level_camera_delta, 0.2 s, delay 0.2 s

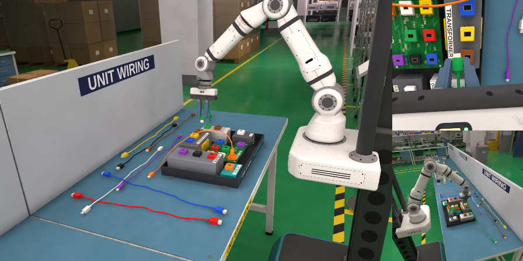R 11 476 1375, -8 98 -19, -94 -1 34, 18. Base. Camera 636, -1 37 93, 100 4 0

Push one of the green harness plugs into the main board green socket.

R574488433551504481482
